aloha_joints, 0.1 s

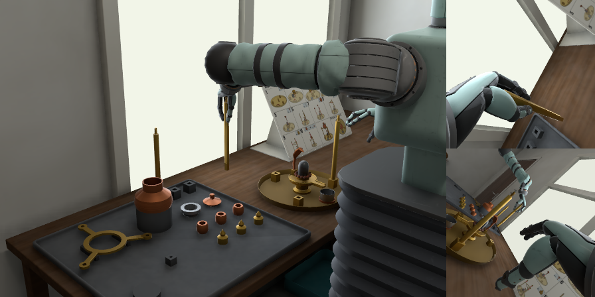R joints -2 29 26 87 133 -99 -52, 378 -370 152, 36 52 -78, 44 64 63, 81, tips 13 -9 103, 20 89 104, 5 89 105. L joints 84 33 -84 75 77 -58 66, 597 30 240, 0 0 -100, -93 35 0, 7, tips 13 -29 104, 21 -48 106, 5 -49 105. Torso joints 346. Base. Camera -409 1063 698, 66 -66 -36, -71 -70 0
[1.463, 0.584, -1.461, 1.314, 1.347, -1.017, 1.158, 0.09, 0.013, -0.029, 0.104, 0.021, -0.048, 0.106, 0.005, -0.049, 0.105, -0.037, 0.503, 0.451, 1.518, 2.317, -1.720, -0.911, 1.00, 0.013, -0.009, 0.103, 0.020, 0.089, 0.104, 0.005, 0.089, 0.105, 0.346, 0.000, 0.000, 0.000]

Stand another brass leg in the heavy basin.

[1.509, 0.495, -1.490, 1.323, 1.335, -1.075, 1.301, 0.00, 0.014, -0.042, 0.100, 0.019, -0.041, 0.103, 0.005, -0.044, 0.103, -0.038, 0.504, 0.451, 1.519, 2.318, -1.720, -0.910, 1.00, 0.013, -0.010, 0.103, 0.020, 0.089, 0.104, 0.005, 0.089, 0.105, 0.346, 0.000, 0.000, 0.000]
